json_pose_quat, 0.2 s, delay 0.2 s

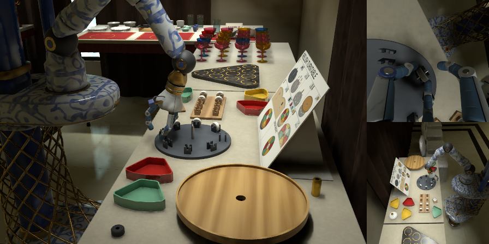R 419 -92 38, -34 1 -94, -46 87 18, 46, tips 0 -31 147, 27 15 146, -27 16 146. Base. Camera 715 -1252 574, -17 90 -39, 98 17 -2
{"arm": {"position": [0.419, -0.092, 0.038], "rotation": [0.168, 0.250, -0.953, -0.049], "gripper": 0.046, "thumb": [0.000, -0.031, 0.147], "index": [0.027, 0.015, 0.146], "middle": [-0.027, 0.016, 0.146]}, "base": [0.000, 0.000, 0.000]}

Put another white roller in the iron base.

{"arm": {"position": [0.448, -0.069, 0.073], "rotation": [0.173, 0.314, -0.933, -0.038], "gripper": 0.050, "thumb": [0.000, -0.033, 0.146], "index": [0.029, 0.016, 0.146], "middle": [-0.029, 0.017, 0.146]}}
